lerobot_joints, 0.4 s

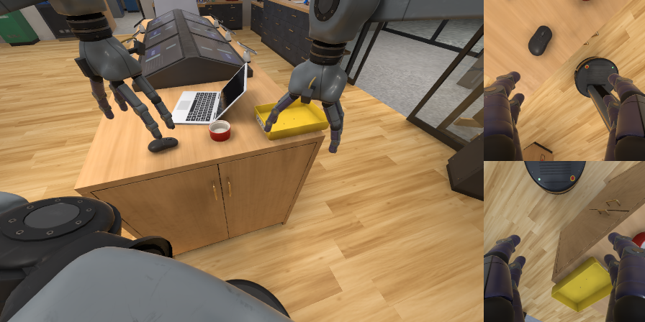R joints 133 15 -120 87 -47 80 147, 530 76 183, 0 0 -100, 0 100 0, 151, tips 22 -87 176, 22 87 176, -22 87 176, -22 -87 176. L joints 57 125 -39 119 -62 100 -85, 337 459 219, 0 -1 -100, 0 -100 1, 151, tips 22 88 176, 22 -88 176, -22 -88 176, -22 88 176. Torso joints 594. Camera 120 38 485, 59 32 -74, 47 -88 0
{"right_j1.pos": 132.9, "right_j2.pos": 15.4, "right_j3.pos": -119.6, "right_j4.pos": 87.0, "right_j5.pos": -47.4, "right_j6.pos": 80.3, "right_j7.pos": 146.6, "right_grip.pos": 100, "right_thumb_x.pos": 22.1, "right_thumb_y.pos": -87.4, "right_thumb_z.pos": 176.0, "right_index_x.pos": 22.1, "right_index_y.pos": 87.2, "right_index_z.pos": 176.1, "right_middle_x.pos": -22.1, "right_middle_y.pos": 87.2, "right_middle_z.pos": 176.1, "right_ring_x.pos": -22.1, "right_ring_y.pos": -87.2, "right_ring_z.pos": 176.1, "left_j1.pos": 57.4, "left_j2.pos": 125.2, "left_j3.pos": -39.4, "left_j4.pos": 119.3, "left_j5.pos": -62.4, "left_j6.pos": 99.8, "left_j7.pos": -85.2, "left_grip.pos": 100, "left_thumb_x.pos": 22.1, "left_thumb_y.pos": 87.6, "left_thumb_z.pos": 175.9, "left_index_x.pos": 22.1, "left_index_y.pos": -87.7, "left_index_z.pos": 175.8, "left_middle_x.pos": -22.1, "left_middle_y.pos": -87.7, "left_middle_z.pos": 175.8, "left_ring_x.pos": -22.1, "left_ring_y.pos": 87.7, "left_ring_z.pos": 175.8, "t1.pos": 594.2}

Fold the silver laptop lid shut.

{"right_j1.pos": 132.9, "right_j2.pos": 15.4, "right_j3.pos": -119.6, "right_j4.pos": 86.9, "right_j5.pos": -47.4, "right_j6.pos": 80.3, "right_j7.pos": 146.6, "right_grip.pos": 100, "right_thumb_x.pos": 22.1, "right_thumb_y.pos": -87.4, "right_thumb_z.pos": 176.0, "right_index_x.pos": 22.1, "right_index_y.pos": 87.2, "right_index_z.pos": 176.1, "right_middle_x.pos": -22.1, "right_middle_y.pos": 87.2, "right_middle_z.pos": 176.1, "right_ring_x.pos": -22.1, "right_ring_y.pos": -87.2, "right_ring_z.pos": 176.1, "left_j1.pos": 60.3, "left_j2.pos": 121.4, "left_j3.pos": -42.1, "left_j4.pos": 116.5, "left_j5.pos": -63.0, "left_j6.pos": 100.6, "left_j7.pos": -83.5, "left_grip.pos": 100, "left_thumb_x.pos": 22.1, "left_thumb_y.pos": 87.6, "left_thumb_z.pos": 175.9, "left_index_x.pos": 22.1, "left_index_y.pos": -87.7, "left_index_z.pos": 175.8, "left_middle_x.pos": -22.1, "left_middle_y.pos": -87.7, "left_middle_z.pos": 175.8, "left_ring_x.pos": -22.1, "left_ring_y.pos": 87.7, "left_ring_z.pos": 175.8, "t1.pos": 593.3}
